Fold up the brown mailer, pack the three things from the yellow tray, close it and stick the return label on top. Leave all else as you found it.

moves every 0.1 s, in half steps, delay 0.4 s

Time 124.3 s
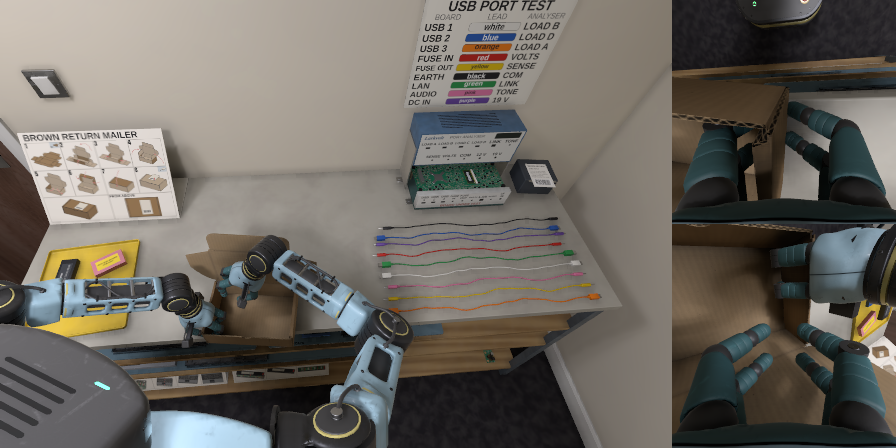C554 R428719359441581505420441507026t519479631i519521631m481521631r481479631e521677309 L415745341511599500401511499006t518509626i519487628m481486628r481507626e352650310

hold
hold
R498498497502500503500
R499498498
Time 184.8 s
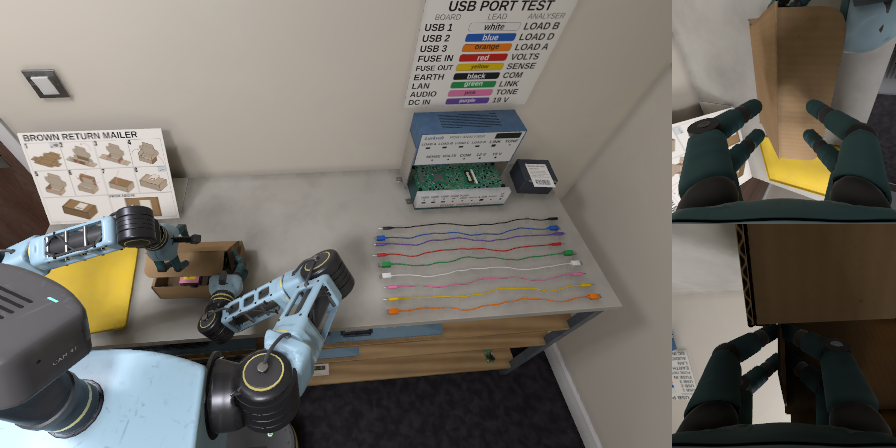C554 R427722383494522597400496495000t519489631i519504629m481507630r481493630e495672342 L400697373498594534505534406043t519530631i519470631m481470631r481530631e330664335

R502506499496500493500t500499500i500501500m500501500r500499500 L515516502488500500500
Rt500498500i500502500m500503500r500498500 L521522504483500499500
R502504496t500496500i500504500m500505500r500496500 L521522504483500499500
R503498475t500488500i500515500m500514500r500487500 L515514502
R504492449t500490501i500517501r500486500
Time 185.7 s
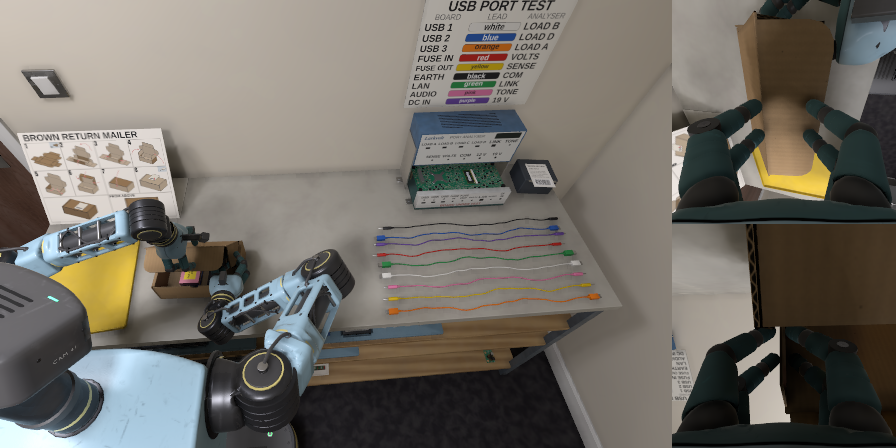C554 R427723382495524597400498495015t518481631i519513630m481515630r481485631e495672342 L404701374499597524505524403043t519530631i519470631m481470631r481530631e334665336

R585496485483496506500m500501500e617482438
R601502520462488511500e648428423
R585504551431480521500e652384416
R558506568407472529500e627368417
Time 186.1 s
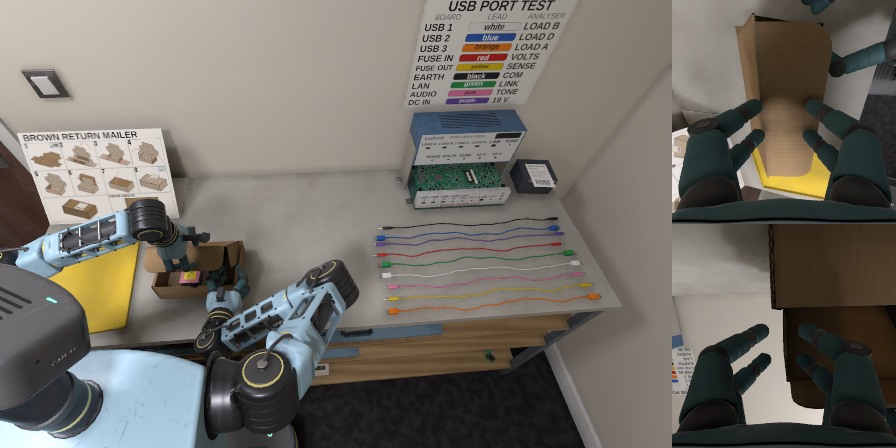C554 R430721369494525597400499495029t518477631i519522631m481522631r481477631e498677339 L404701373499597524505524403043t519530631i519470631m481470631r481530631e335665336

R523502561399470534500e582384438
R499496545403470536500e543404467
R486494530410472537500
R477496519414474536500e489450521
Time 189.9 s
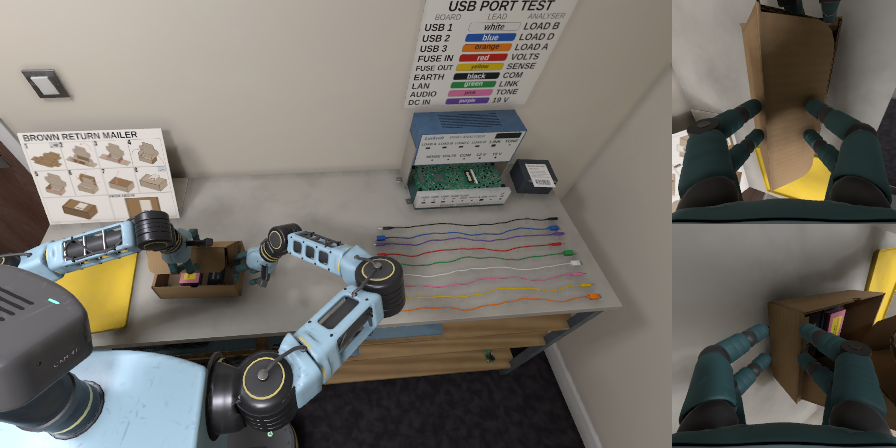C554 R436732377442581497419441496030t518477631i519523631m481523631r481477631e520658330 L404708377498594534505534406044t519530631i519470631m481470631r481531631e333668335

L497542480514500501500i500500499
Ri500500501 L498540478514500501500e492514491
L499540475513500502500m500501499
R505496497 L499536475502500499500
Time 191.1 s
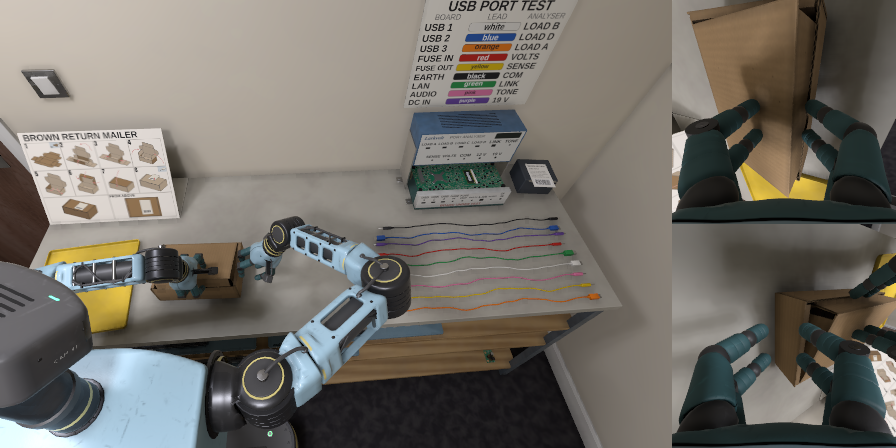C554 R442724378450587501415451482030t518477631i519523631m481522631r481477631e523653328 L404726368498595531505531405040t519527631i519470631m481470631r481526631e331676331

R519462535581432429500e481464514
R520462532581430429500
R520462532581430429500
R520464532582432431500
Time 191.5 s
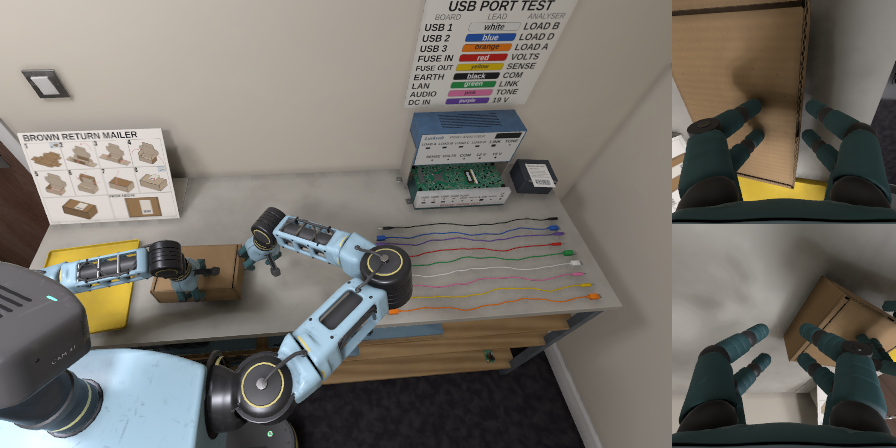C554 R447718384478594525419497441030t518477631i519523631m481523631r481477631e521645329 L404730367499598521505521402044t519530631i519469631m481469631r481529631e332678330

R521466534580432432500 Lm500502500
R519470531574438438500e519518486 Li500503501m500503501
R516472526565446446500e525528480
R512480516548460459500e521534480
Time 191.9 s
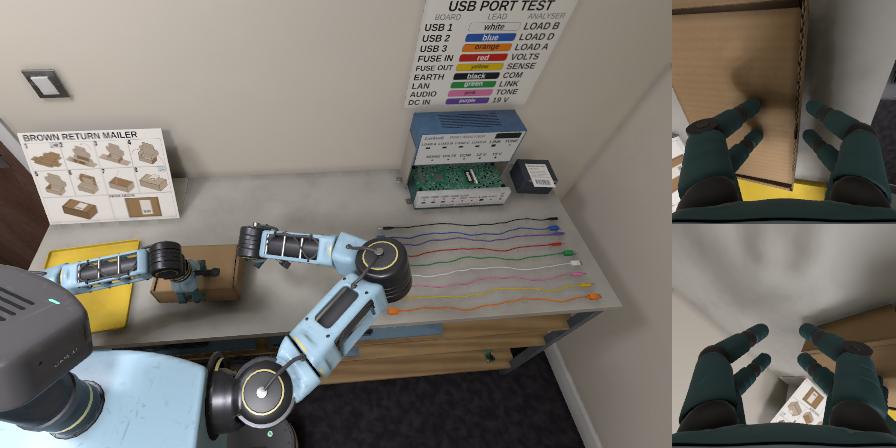C554 R452712390496580560455552427030t518477631i519523631m481523631r481477631e520642330 L404730366499598521505521402045t519530631i519468631m481468631r481530631e332678330

R507488507529476475500 Li500504500m500503500
R502494503516488488500
hold
Lm500504499
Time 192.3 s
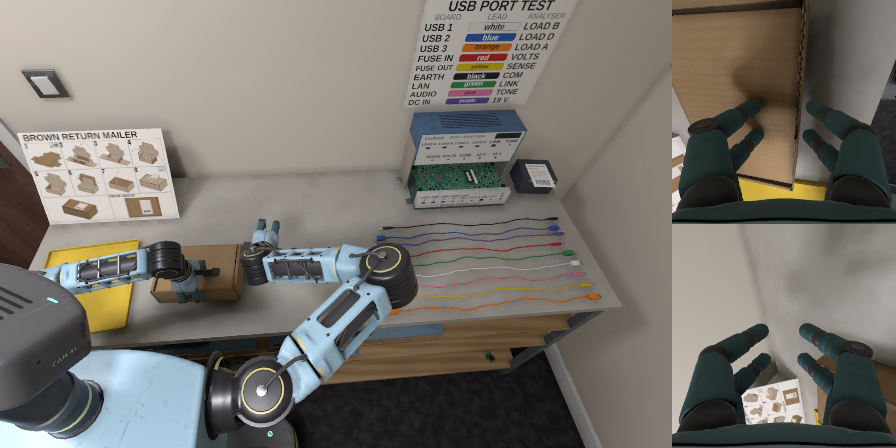C554 R455707395495555583497583445030t518477631i519523631m481523631r481477631e523645327 L404730366499598521505521402045t519530631i519469632m481469632r481530631e332678330

hold
L497500499t500495500i500508499m500508499r500494500
L497480499t500488500i500513499m500512500r500488500
L490456506m500512500e495474508
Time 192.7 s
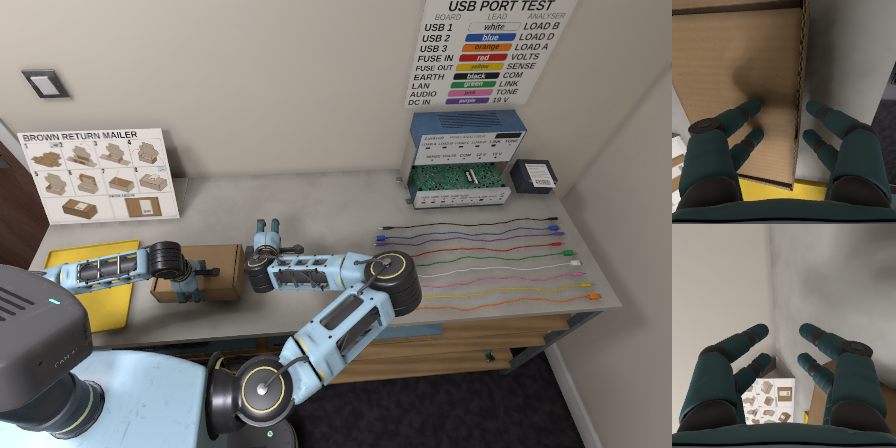C554 R455707396493550586504587450030t518477631i519523631m481523631r481477631e524647326 L404730366499598522505522403044t519530631i519469632m481469631r481530631e332678330

L465440531496500500500t500489500i500512500m500512500r500489500
L434440561494500499500t500500499i500502499m500501499r500498499
L405448589491500501500t500494498i500510497m500510497r500490497
L387454607490500499500t500497500i500504500m500503500r500497500
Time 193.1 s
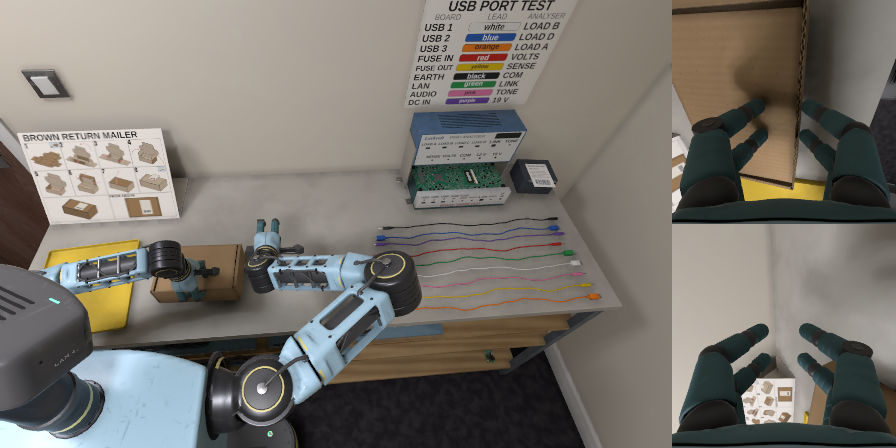C554 R455707396493550586504587450030t518477631i519523631m481523631r481477631e525647326 L404729367499598521505521402031t519523631i519476631m481477631r481523631e332678330

L383456612491500501500t500497500i500504499m500505499r500496499
L390460603493500500500t500495499i500507498m500508498r500493498
L407466585496500500500t500502501i500498501m500498501r500502501
L428474566497500499500t500498500i500503500m500503500r500497500
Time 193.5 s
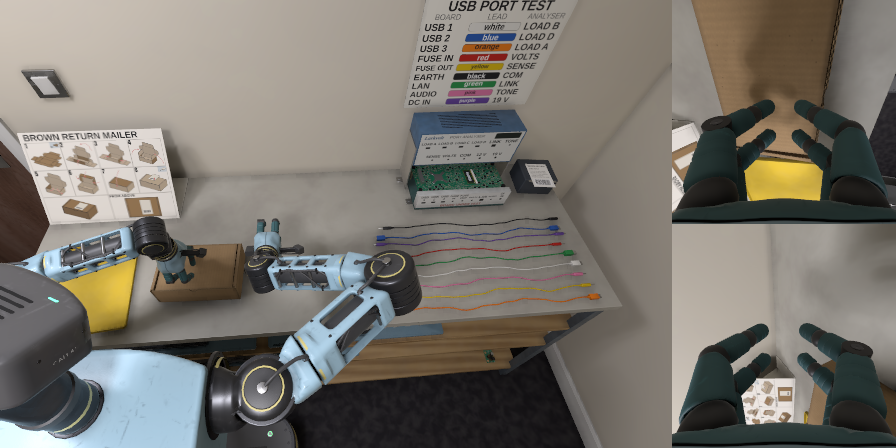C554 R455707396493550586504587450030t518477631i519523631m481523631r481477631e524647326 L392720379499599517505517402012t519515630i519486629m481487630r481514629e327671331

L454484540t500503501i500496502m500496502r500504502
L477492519500500500500t500497499i500504499m500504499r500497499
L491496505t500501501i500498501m500497501r500502501
Li500498501r500502501
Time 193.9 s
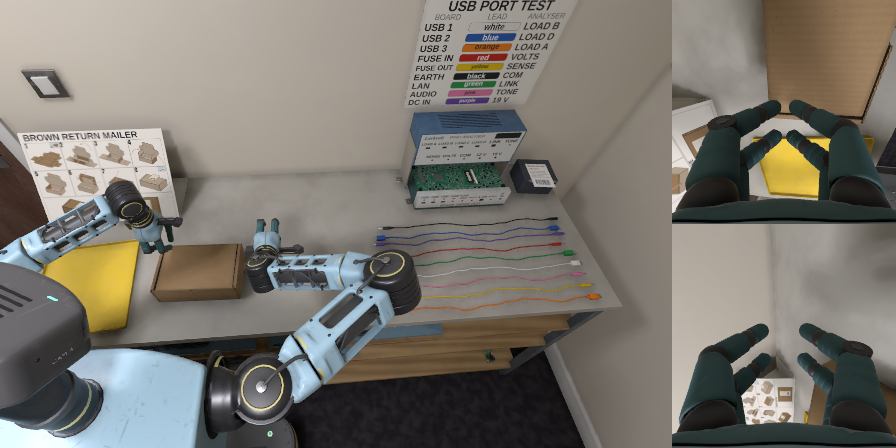C554 R455707396493550586504587450030t518477631i519523631m481523631r481477631e524647326 L376714394500599512505512401009t519514630i519488630m481489630r481512630e324666331

hold
hold
hold
hold
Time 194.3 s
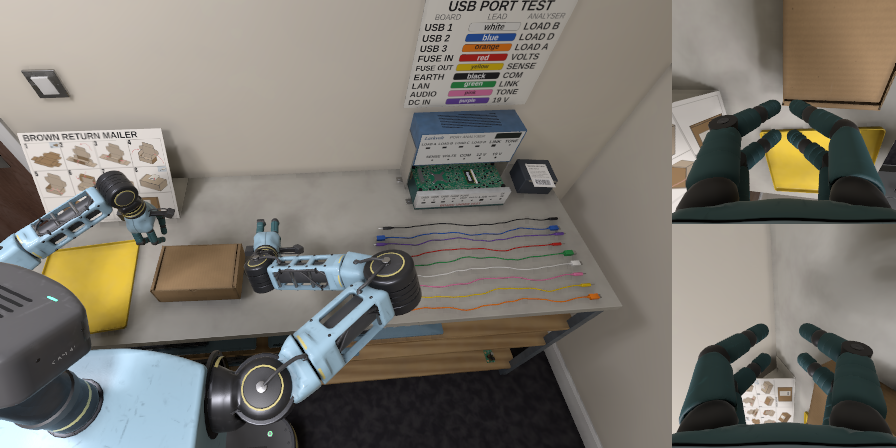C554 R455707396493550586504587450030t518477631i519523631m481523631r481477631e524647326 L374713397500599512505512401009t519514631i519488630m481488630r481512630e324666331

L502500496
hold
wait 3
B500499500
L499498498 B500495500
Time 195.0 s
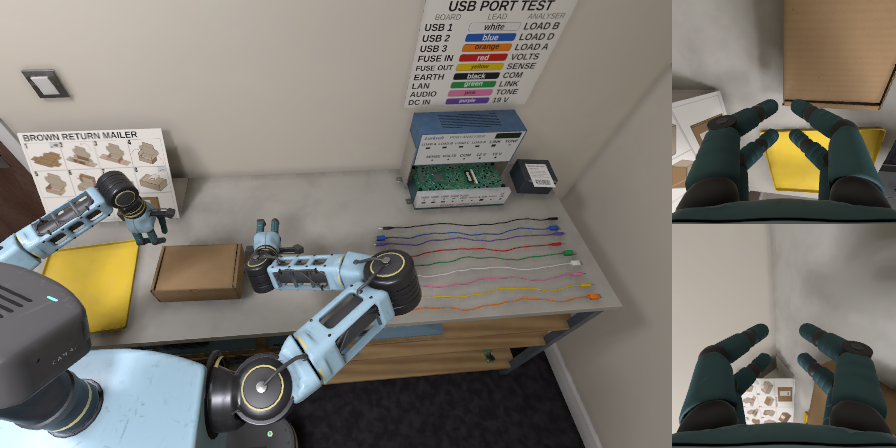C554 R455707396493550586504587450030t518477631i519523631m481523631r481477631e524647326 L374713397500599512505512401012t519514631i519486631m481486631r481514631e325666332

B500489500
B501483500
B501478500
B501472500
B501467500
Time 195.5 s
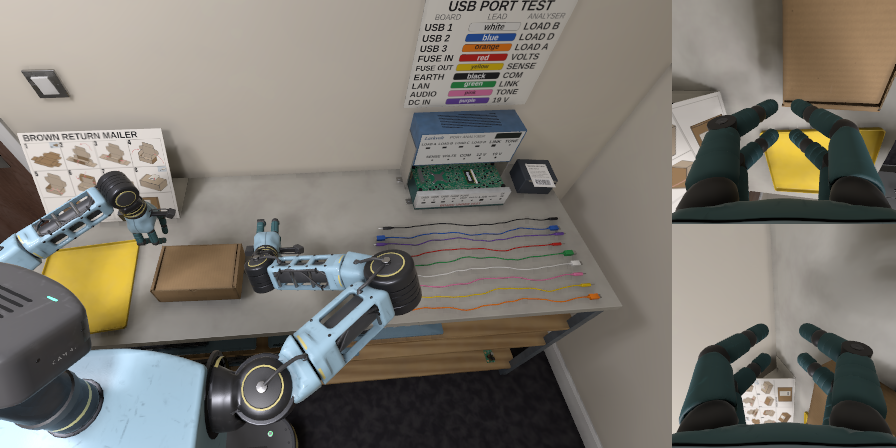C554 R456707396493550586504587450030t518477631i519523631m481523631r481477631e526647326 L375713397500599512505512401012t519514631i519486631m481486631r481514631e327666332

B502462500
B502457499
B502452499
B501448500
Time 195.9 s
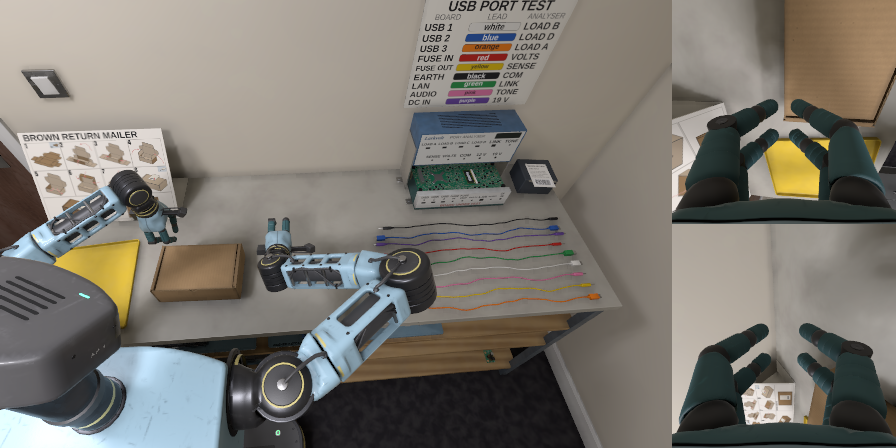C554 R464707397493550586504587450030t518477631i519523631m481523631r481477631e534647327 L383713398500599512505512401012t519514631i519486631m481486631r481514631e334666333

B502444500
B502440500
B502437499
B502435500
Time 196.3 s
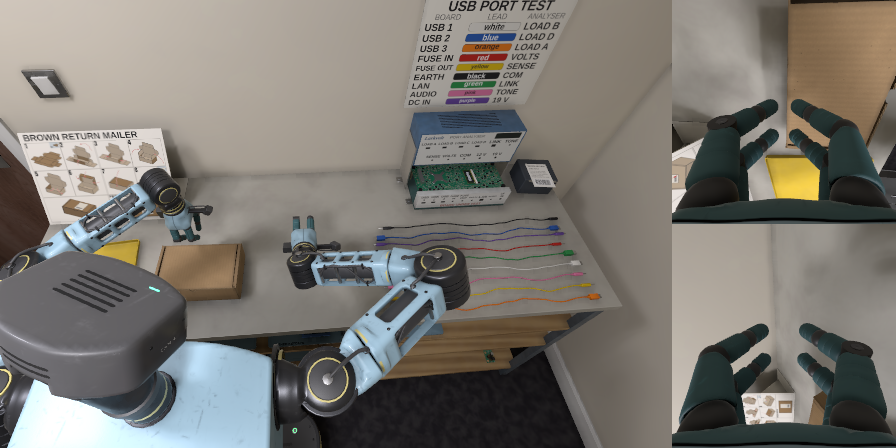C554 R484707399493550586504587450030t518477631i519523631m481523631r481477631e556647330 L402713400500599512505512401012t519514631i519486631m481486631r481514631e356666335

B503432500
B503430500
B503429499
B502429499
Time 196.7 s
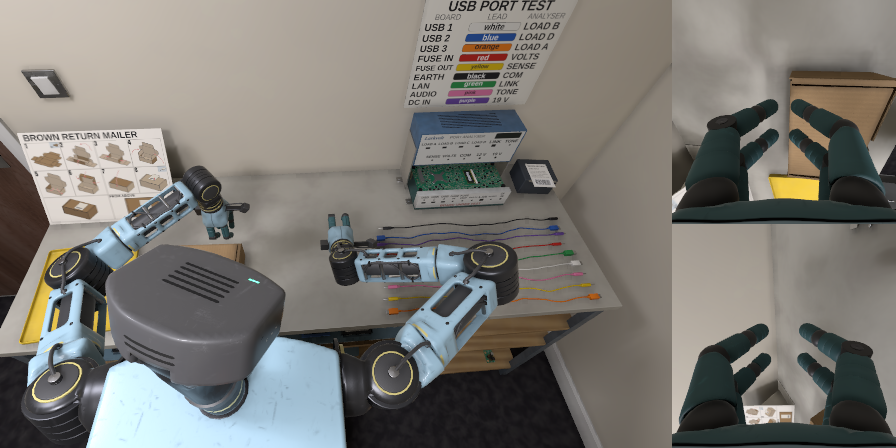C554 R508707402493550586504587450030t518477631i519523631m481523631r481477631e581647332 L427713403500599512505512401012t519514631i519486631m481486631r481514631e381666338

B502428500
B503428500
B503428500
B503429499
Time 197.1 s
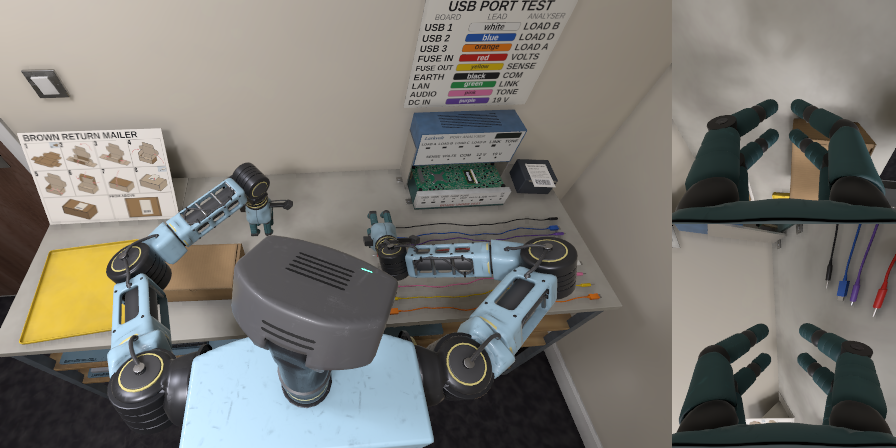C554 R533707405493550586504587450030t518477631i519523631m481523631r481477631e603647335 L452713406500599512505512401012t519514631i519486631m481486631r481514631e403666341

B502431499
B502433499
B502436500
B503438500
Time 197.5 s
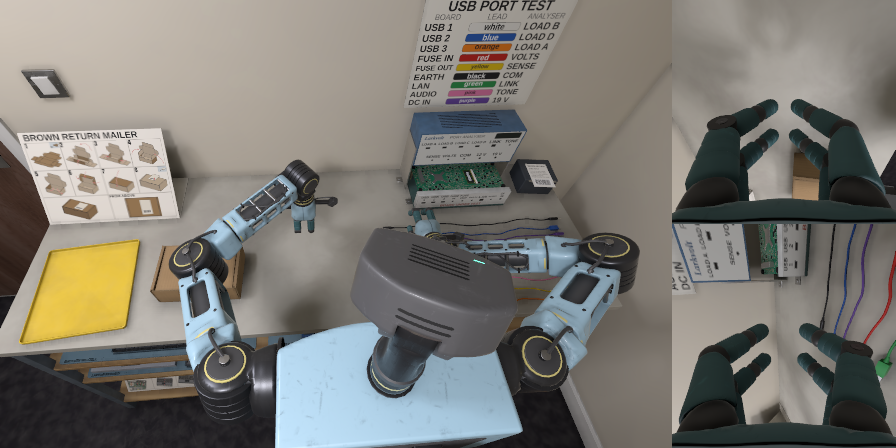C554 R566707409493550586504587450030t518477631i519523631m481523631r481477631e639647339 L485713410500599512505512401012t519514631i519486631m481486631r481514631e439666345

B502442500
B502445500
B502449500
B502453500
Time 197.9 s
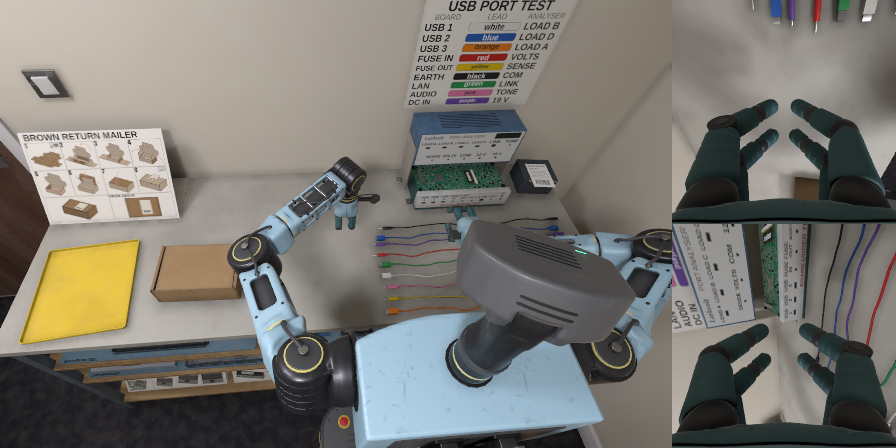C554 R594707411493550586504587450030t518477631i519523631m481523631r481477631e666647342 L513713412499599512504512401012t519514631i519486631m481486631r481514631e466666348

B501459500
B501464500
B501469499
B501474499
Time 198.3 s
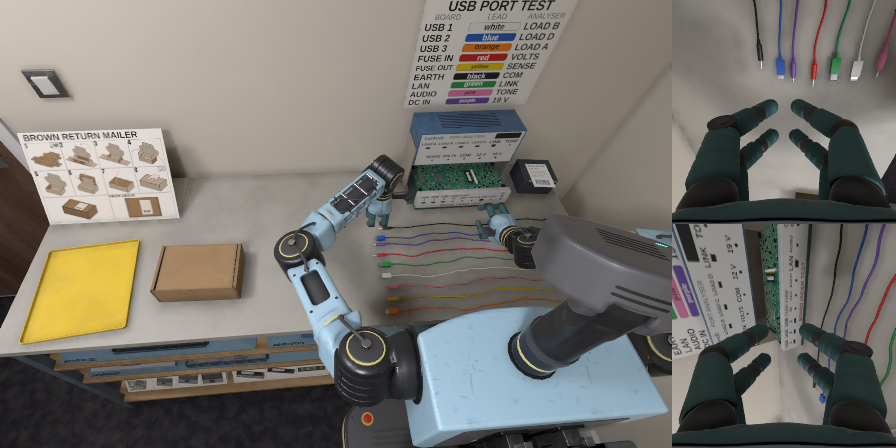C554 R616707414493550586504587450030t518477631i519523631m481523631r481477631e687647344 L535713415499599512504512401012t519514631i519486631m481486631r481514631e487666351

B501479500
R498498497 B501485500
B500491500
hold
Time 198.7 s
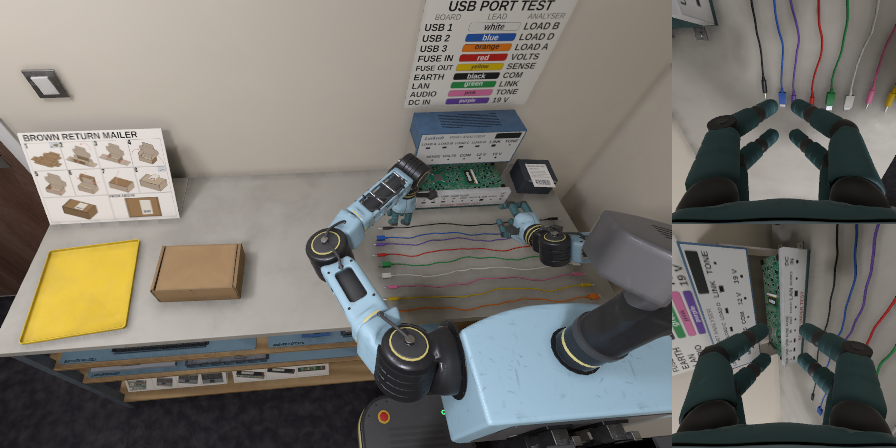C554 R630707415494550586504587450030t518477631i519523631m481523631r481477631e700647345 L549713417500599512504512401012t519514631i519486631m481486631r481514631e500666352

hold
hold
hold
hold
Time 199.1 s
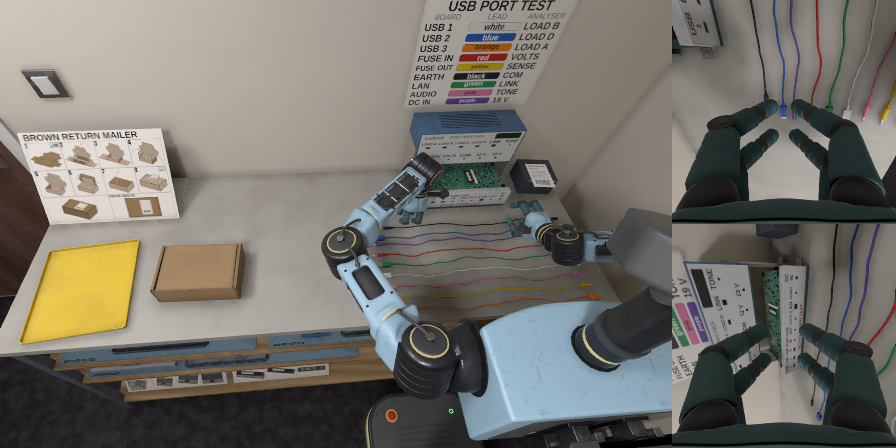C554 R636707416493550586504587450030t518477631i519523631m481523631r481477631e704647346 L555713417499599512504512401012t519514631i519486631m481486631r481514631e504666353

hold
hold
hold
R519502512e512514485
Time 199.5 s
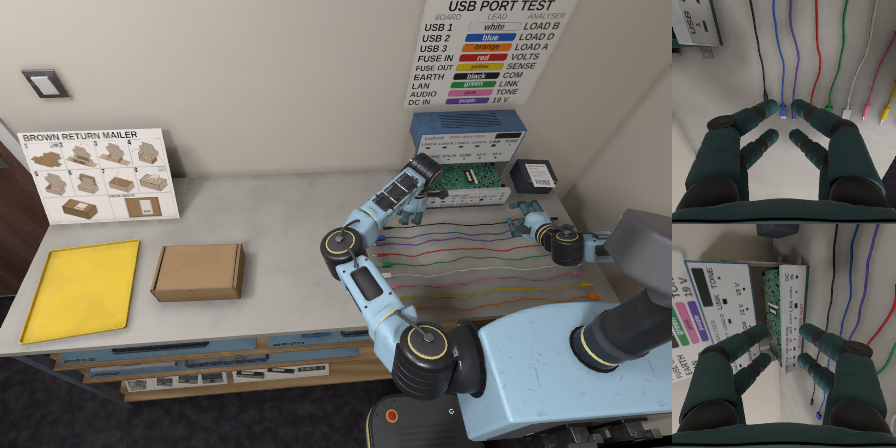C554 R635707416494550586504587450030t518477631i519523631m481523631r481477631e704647346 L554713417500599512504512401012t519514631i519486631m481486631r481514631e505666352

R547508530503502501500e524520474
R582516553503504501500
R610520568504506500500
R628524579504508500500
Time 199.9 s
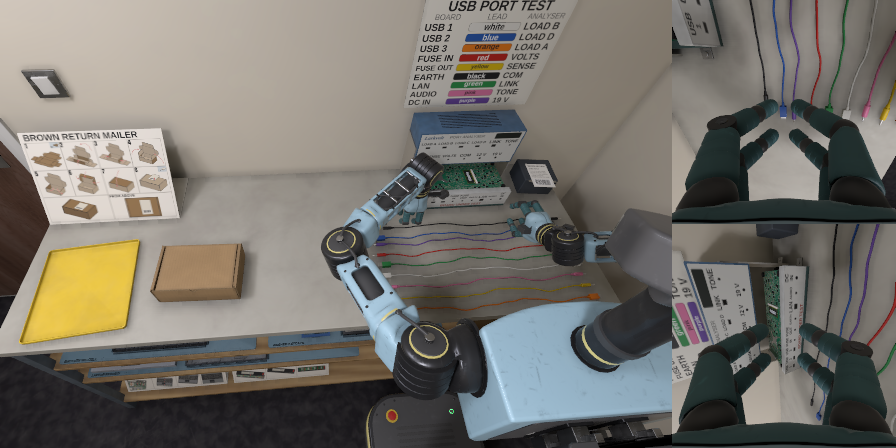C554 R635707416494550586504587450030t518477631i519523631m481523631r481477631e704647346 L554713417500599512504512401012t519514631i519486631m481486631r481514631e505666352

R638524587506508499500
R643526591507508500500
R644528592507508500500
R640530590507508500500
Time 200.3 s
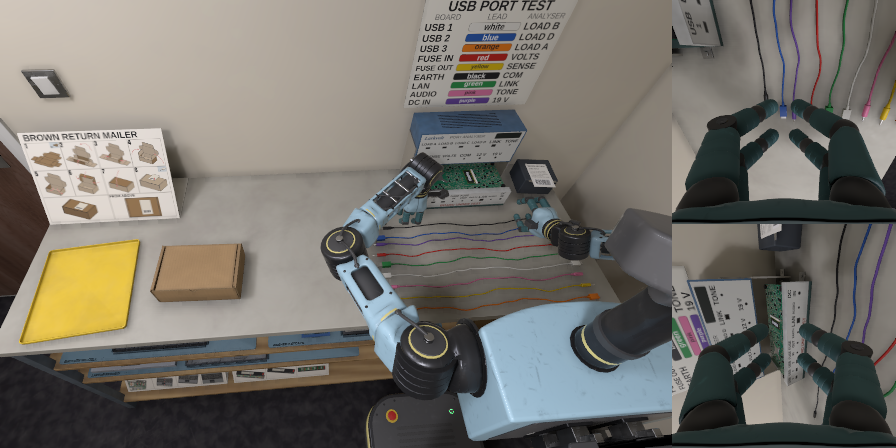C554 R645709423495549587503587451030t518477631i519523631m481523631r481477631e708649340 L554713417500599512504512401012t519514631i519486631m481486631r481514631e504666352

R630536585506508499500
R599550573509506499500
R563564557511504498500
R531572542512502500500
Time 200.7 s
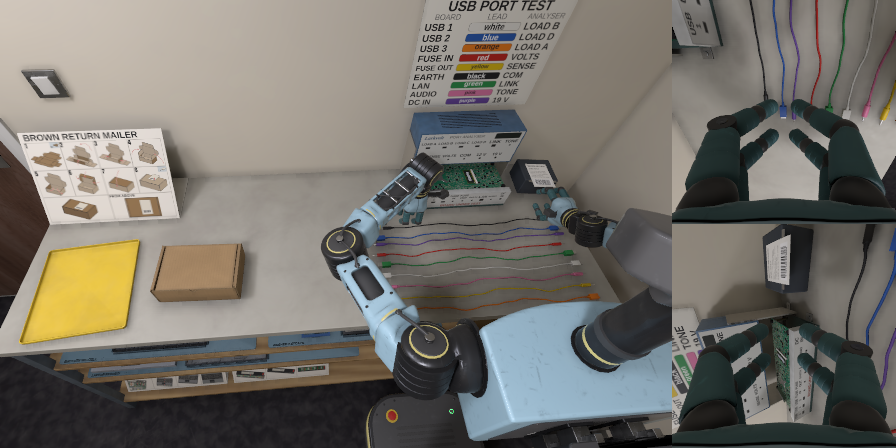C554 R670714439499546589500589454030t518477631i519523631m481523631r481477631e711652336 L554713417500599512504512401012t519514631i519486631m481486631r481514631e504666352

R511568529510502501500e462554537
R501548516507502500500
hold
hold
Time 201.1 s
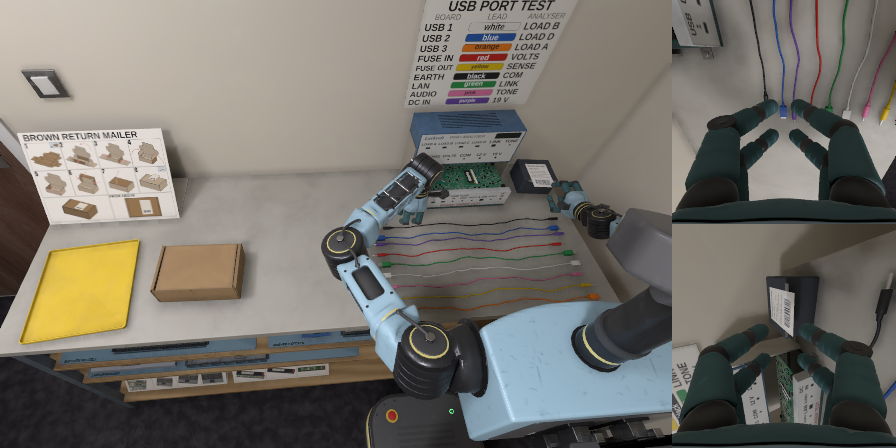C554 R685720450501542591499591458030t518477631i519523631m481523631r481477631e708656340 L554713417500599512504512401012t519514631i519486631m481486631r481514631e504666352

hold
R498500497
hold
hold
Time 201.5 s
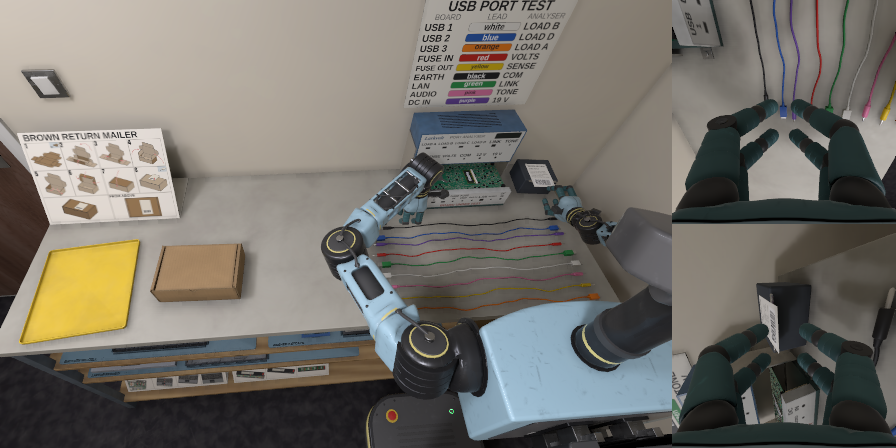C554 R687729454502538593499593462030t518477631i519523631m481523631r481477631e704663344 L554713417500599512504512401012t519514631i519486631m481486631r481514631e504666352

R496502517500498500500t500502500i500498500m500498500r500502500
R494504536t500505498i500492498m500493498r500508498
R494504548t500502500i500498500m500498500r500502500
R494502551t500505499i500492498m500492498r500508498
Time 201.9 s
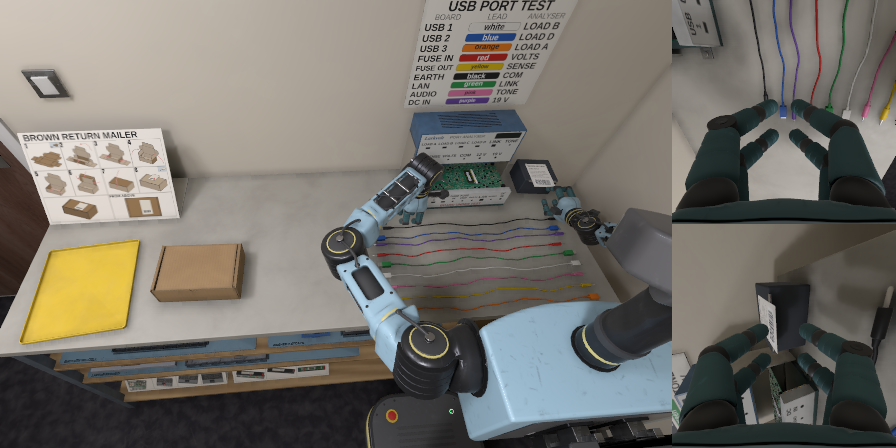C554 R687730454502538593499593462030t518477631i519523631m481523631r481477631e704663344 L554713417500599512504512401012t519514631i519486631m481486631r481514631e504666352

R496500547t500500501i500499500m500499500r500501500
R497498542t500505499i500493498m500493498r500507498
R498498527t500501500i500499500m500500501r500501500
R498496515t500499501i500503502m500502502r500497502
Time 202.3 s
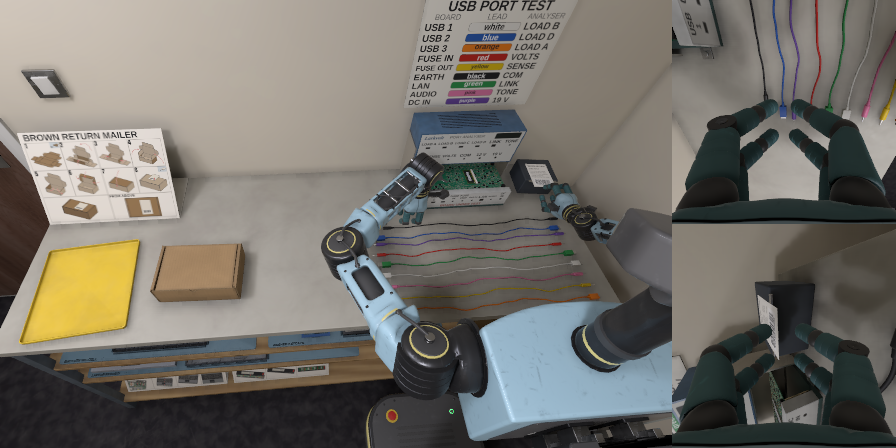C554 R687731461501538593499593462022t518480630i519519630m481519630r481482630e699666348 L554713417500599512504512401012t519514631i519486631m481486631r481514631e504666352

Ri500504502m500504502r500495502
hold
Rt500499500
hold
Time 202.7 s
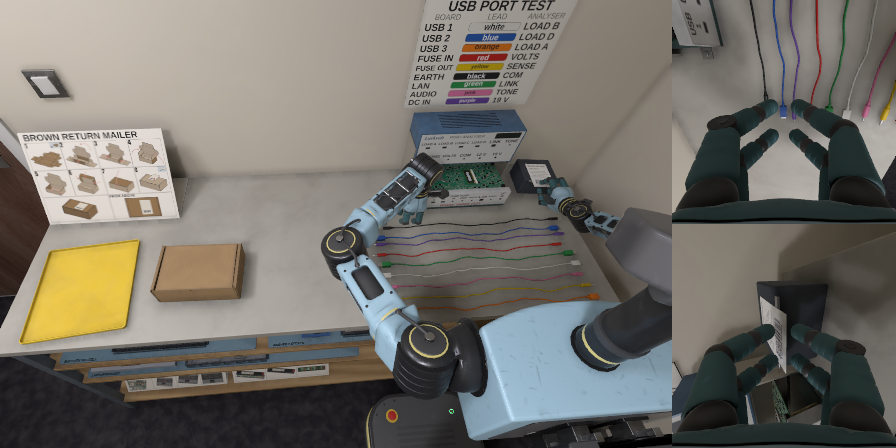C554 R687731467501538593499593462016t518483630i519516630m481516630r481485630e695668352 L554713417500599512504512401012t519514631i519486631m481486631r481514631e504666352

hold
hold
R496496498
hold
R494496499
R496496498
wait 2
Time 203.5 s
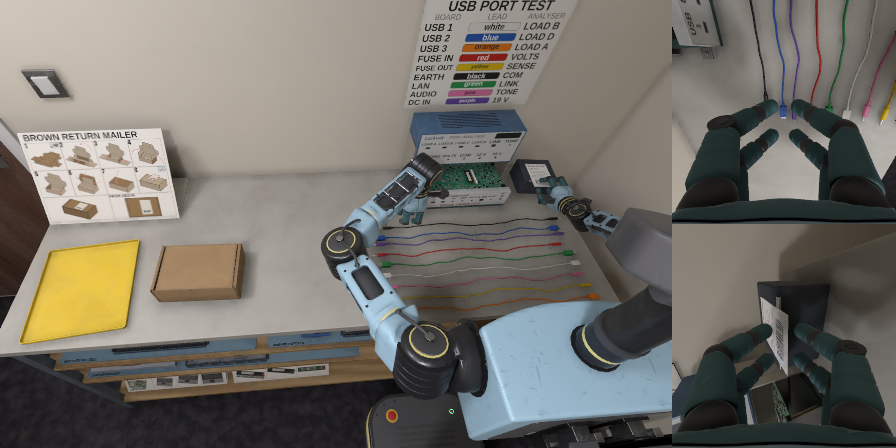C554 R686731467502538593499593462021t518481631i519518631m481519631r481481631e694668352 L554713417500599512504512401012t519514631i519486631m481486631r481514631e504666352

hold
Rt500505500i500495500m500495500r500505500
hold
Rt500505500i500495500m500495500r500505500
Rt500505500i500495500m500495500r500505500
Rt500505500i500495500m500495500r500505500
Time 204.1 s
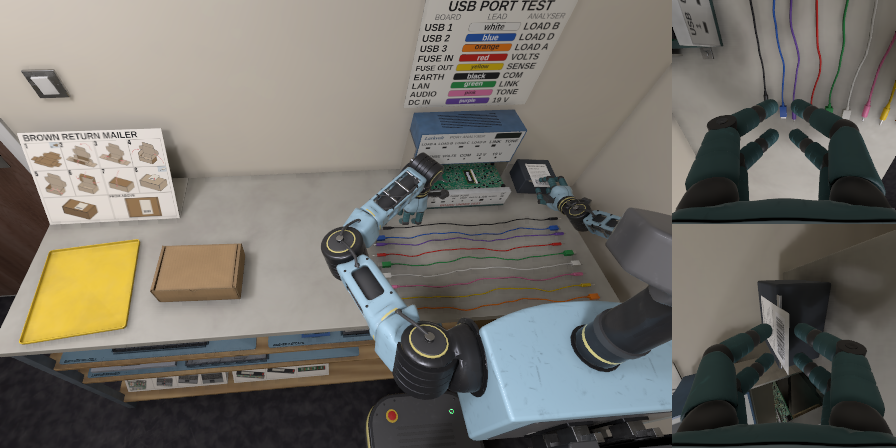C554 R686730467502538593499593462021t518481631i519518631m481519631r481481631e694668352 L554713417500599512504512401012t519514631i519486631m481486631r481514631e504666352

Rt500505500i500495500m500495500r500505500
Rt500505500i500495500m500495500r500505500
Rt500505500i500495500m500495500r500505500
R497492495t500505500i500495500m500495500r500505500
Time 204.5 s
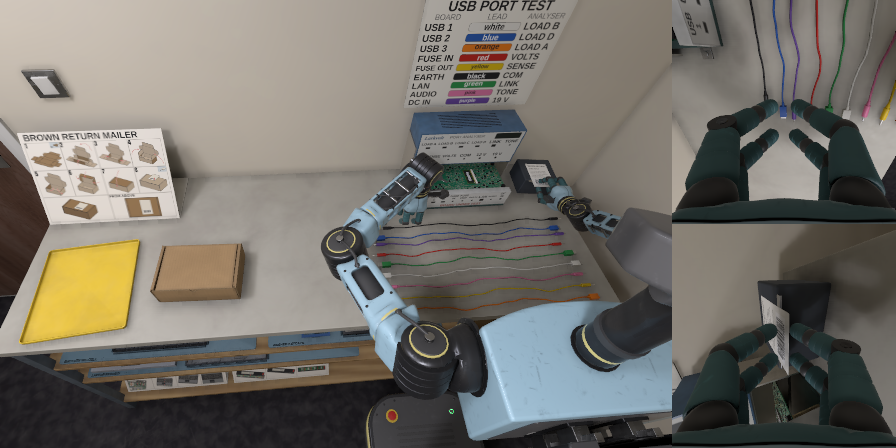C554 R686730467502538593499593462009t518487631i519512631m481513631r481487631e694668352 L554713417500599512504512401012t519514631i519486631m481486631r481514631e504666352

R498484492t500502499i500497499m500497499r500503499
R498470489t500503497i500495497m500496497r500504497
R498456482497500499500t500503498m500496497
R498440473494500499500
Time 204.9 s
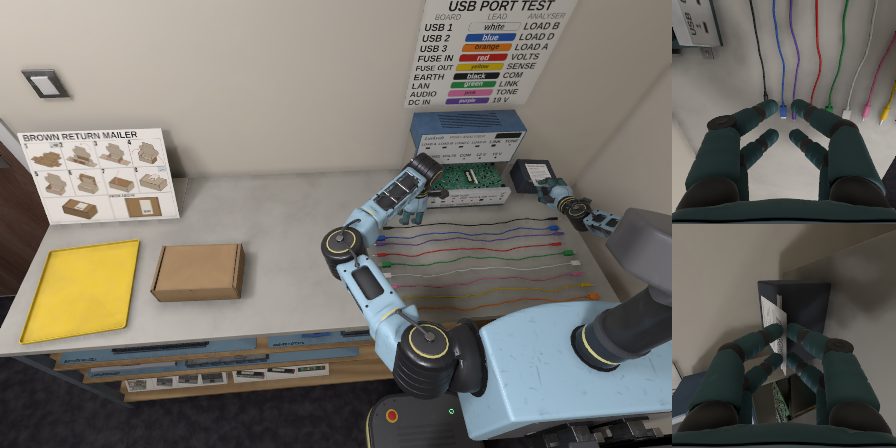C554 R686730467502538593499593462000t518492631i519508631m481508631r481492631e694668352 L554713417500599512504512401012t519514631i519486631m481486631r481514631e504666352

R497428469491500501500
R496418467487500501500t500502499m500497499r500503499
R496406463481500500500e529406478 Le504500502
R479410450481498500500e531416469
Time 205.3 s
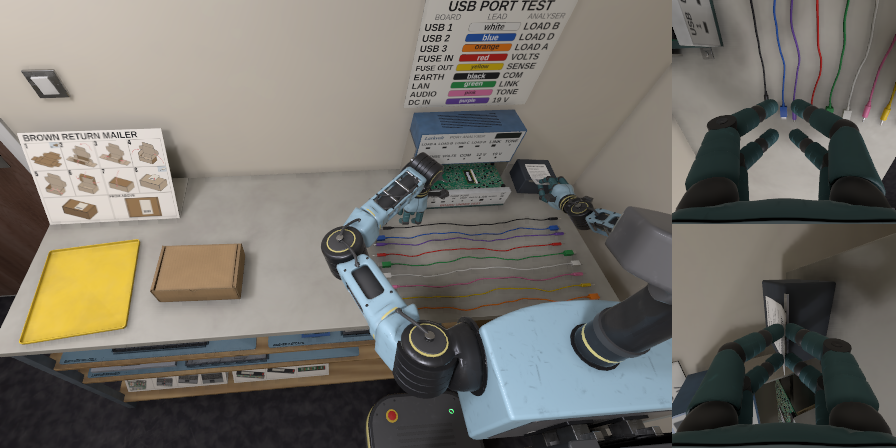C554 R686726466502538592500592462000t518493631i519507631m481507630r481493630e698662350 L554713417500599512504512401012t519514631i519486631m481486631r481514631e504666352

R445430430484496501500e537450456
R412456411488494500500e536482455
R389478399493494500500
R380490396497494499500
